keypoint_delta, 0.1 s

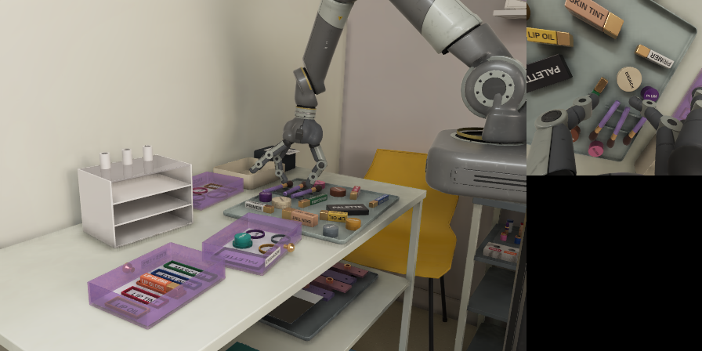R 103 377 1350, -9 99 -6, -97 -8 24, 52, tips 0 -39 176, 30 124 157, 0 36 178, -30 124 157. Base. Camera 460, 0 26 96, 100 -1 0

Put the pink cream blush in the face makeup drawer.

R520501546496499492518503524t500500500i500500500m500500500r500499501 B500500500
